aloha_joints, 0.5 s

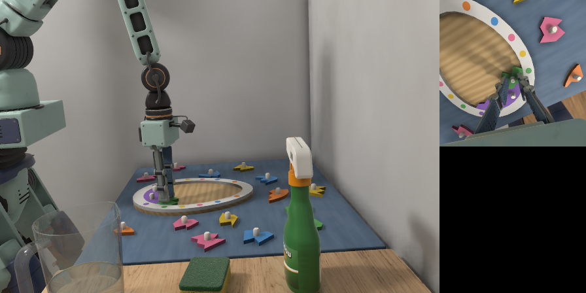R joints 11 42 5 127 -15 12 22, 396 -44 42, 0 0 -100, -26 -97 0, 25. Torso joints 387. Base. Camera 542 -1088 373, -1 98 -21, 100 -1 -6
[0.200, 0.728, 0.087, 2.209, -0.259, 0.216, 0.383, 0.18, 0.387, 0.000, 0.000, 0.000]

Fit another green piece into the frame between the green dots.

[0.215, 0.673, 0.105, 2.184, -0.245, 0.291, 0.375, 0.18, 0.387, 0.000, 0.000, 0.000]
